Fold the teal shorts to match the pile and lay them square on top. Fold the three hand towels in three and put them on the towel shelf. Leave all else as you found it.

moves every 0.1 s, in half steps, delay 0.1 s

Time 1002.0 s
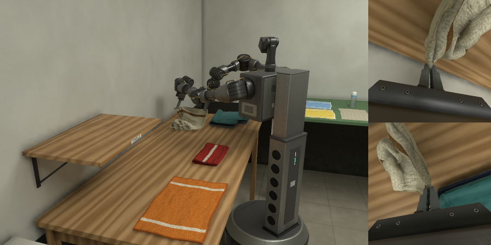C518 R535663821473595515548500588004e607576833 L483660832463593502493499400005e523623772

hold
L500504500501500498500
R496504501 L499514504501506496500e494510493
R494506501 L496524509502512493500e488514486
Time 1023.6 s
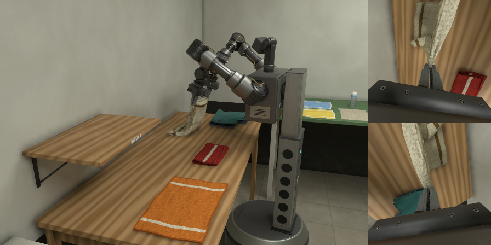C518 R538635798475596513415472544004e590540831 L512635748476596513585528456005e515541685

R537536482495500487500 L536538480493500489500e494512510
R537538482493500487500 L536536480493500487500e489516507
R537538482495500489500 L534536481495500487500e487518507
R535536483495500489500 L535536483495500487500e488520509
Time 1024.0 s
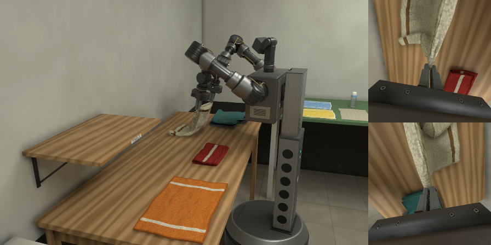C518 R546643794484598508413482545004e588544832 L520643744484598509587518455005e514544687

R536536480495500487500 L536536480493500487500
R537536482495500487500 L536536480493500489500
R537536482495500487500 L537534482495500489500
R537530482495500489500 L537530482495500489500
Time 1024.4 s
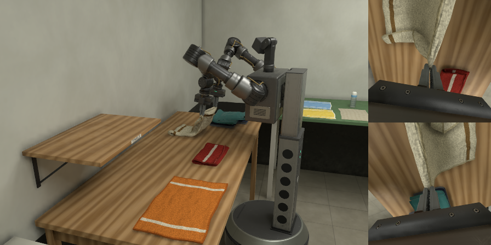C518 R552650791491599505412490545004e584548833 L527650741490599505588511455005e511549689

R538524480496500491500 L538524480495500489500
R538520480496500491500 L538520478496500491500
R541520481496500491500e492512500 L538520478494500491500
R539520482496500491500e492510500 L538520480493500489500
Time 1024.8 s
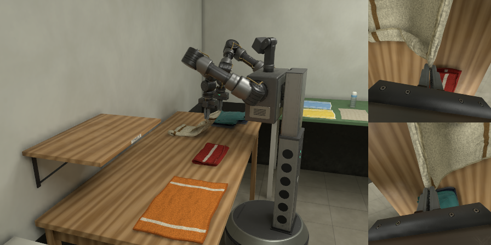C518 R561655786498600501411497546004e582551833 L535655736498600501589503454005e510552690

R539520482495500489500e492512500 L538520480493500489500
R538520480495500489500e490514501 L538520480496500491500
R538520480496500491500e487518499 L538518480496500491500
R534518481496500491500e487516499 L534516481496500491500
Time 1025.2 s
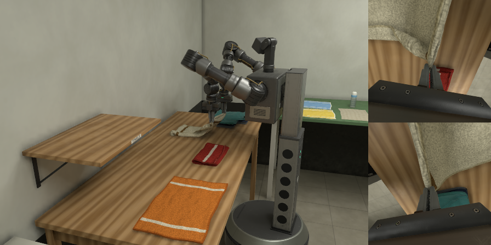C518 R568658783503600498411504546004e580554833 L542659733503600499589497454005e508555693

R533516483496500491500e490514501 L531516484496500491500
R531514486496500491500e492514500 L531516484496500491500
R530514486496500493500e492514500 L529514484496500491500
R530514486496500493500 L529514484496500491500
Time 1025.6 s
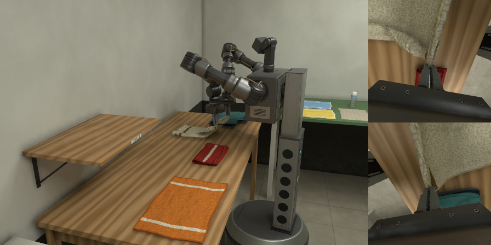C518 R574662779509599495412510546004e578557833 L548662730509600496589490455005e507558694

R531516484496500491500 L530516482496500491500
R531516484496500491500 L530516482496500493500
R528514487498500492500 L525512485496500493500
R506502499500500498500 L505500497498500499500
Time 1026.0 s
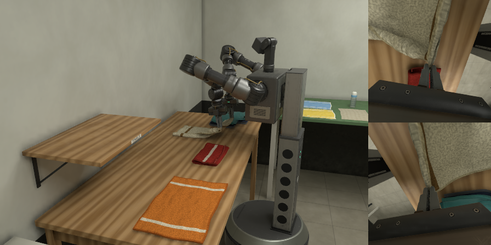C518 R580665776514599493412516545004e576561832 L554665726514599494588485455005e506562696

R484488510503500503500 L484488508501500504500e507482496
R470480518504500507500 L469482516504500507500e510472491
R471482516506500507500 L469482516504500507500e508478490
R480490511503500505500 L480488509
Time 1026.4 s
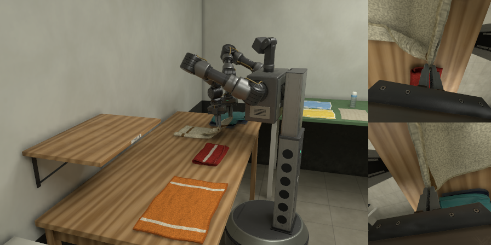C518 R576662779510599495412511546004e578558833 L550662729510599495588489455005e507558695

R493496504 L492496502500500502500
hold
hold
hold
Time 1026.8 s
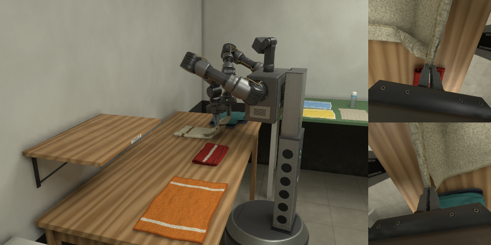C518 R575661779509599495412510546004e578557833 L549662729509599496588490455005e508558694

R482502511503500503500 L480502509501500506500
R462506520506500509500 L459504519505500511500
R451506527507500513500 L451506525507500513500
R453506524507500513500e500498498 L454506524507500513500
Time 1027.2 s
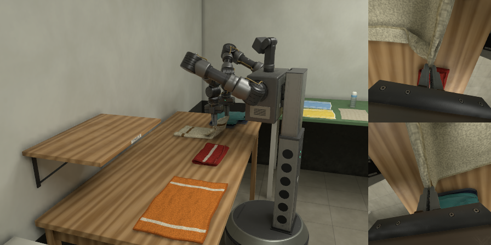C518 R567662783503600499411503546004e578558833 L541663733503600499589497454005e507558694

R470504518e501496498 L469502516
R489502507503500503500 L489500505
hold
hold
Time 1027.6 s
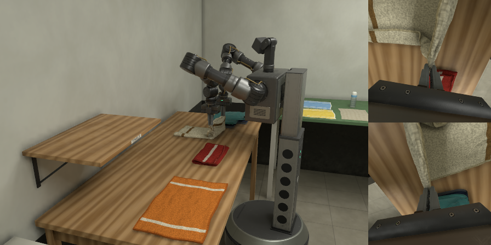C518 R565663784500600500411500546004e578557833 L539663734500600500589500454005e507558694

hold
hold
hold
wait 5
R514506497499500496500 L513506495497500497500
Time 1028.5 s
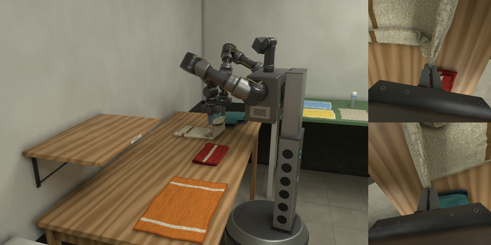C518 R565663784500600500411500546004e578557833 L539663734500600500589500454005e507558694

R527514491496500491500 L526514489494500491500
R536520489493500487500 L536520487493500487500
R536520489493500487500 L536518487493500487500
R534518489495500487500 L534518487493500487500
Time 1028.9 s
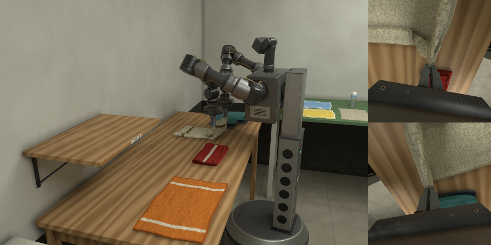C518 R572666782508600495412510546004e577561835 L546667732509600495588490454005e506562696

R536518487494500485500 L533518485493500487500
R536518487494500485500 L535518485493500487500e495520512
R536520489493500487500 L535518485492500485500e497520511
R533524492493500487500 L532522488492500485500
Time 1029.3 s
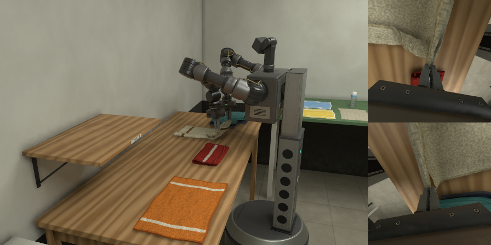C518 R578670780517598492413519545004e576566836 L552670730516598491587481455005e505567699

R529528493492500485500 L529528491492500485500
R527530493494500485500 L527530491492500485500
R527532491494500485500 L527532491492500485500
R527530491495500487500 L526530489495500487500
